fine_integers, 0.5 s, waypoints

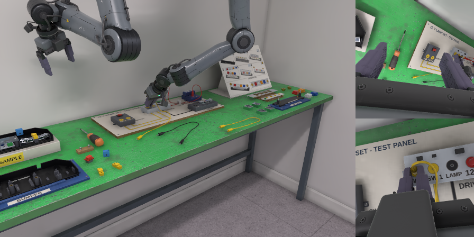R 341 -21 858, 63 17 -75, 26 -97 0, 11. L 217 366 1098, 36 -19 -91, 45 -82 35, 94. Base. Camera -950 412 1320, 84 -39 -37, -41 -91 2
34087,-2144,85788,-28335,-3651,-10594,1051,21656,36644,109831,27203,7535,4338,9400,0,0,0

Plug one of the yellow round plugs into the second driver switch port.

33524,-2330,84324,-28470,-3722,-10358,47,21586,36659,109829,27204,7538,4332,9400,0,2,1
